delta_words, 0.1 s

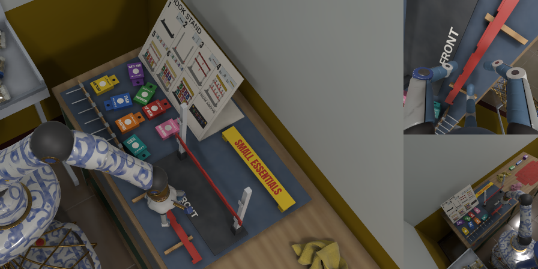R -27 1599 620, 13 99 6, -84 14 -52, 56, tips 0 -36 146, 31 18 146, -31 18 146. Base. Camera 1674, 4 87 48, 100 -5 0

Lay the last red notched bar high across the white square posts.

R left 5 down 3 near 5 tipnear 3 ccw 1 tipleft 7 open 1t500499500i499500500m500500500 B500500500
